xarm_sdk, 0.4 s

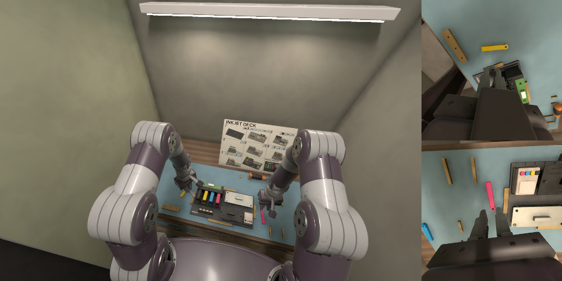R 379 -187 72, 0 0 -100, -11 99 0, 21. L 387 202 104, 0 0 -100, 82 -57 0, 13. Base. Camera 24 15 836, 70 13 -70, 18 -98 0
right.set_servo_cartesian([379.1, -187.4, 71.7, -179.8, -0.2, -173.8])
right.set_gripper_position(187)
left.set_servo_cartesian([387.5, 202.0, 103.8, 179.9, 0.2, 55.0])
left.set_gripper_position(115)
base.move(0.0, 0.0, 0.0)

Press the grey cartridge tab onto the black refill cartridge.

right.set_servo_cartesian([378.7, -187.5, 71.2, -179.7, -0.2, -173.9])
left.set_servo_cartesian([397.5, 171.0, 111.8, 180.0, 0.2, 25.0])
left.set_gripper_position(0)
base.move(0.1, 0.0, 0.0)
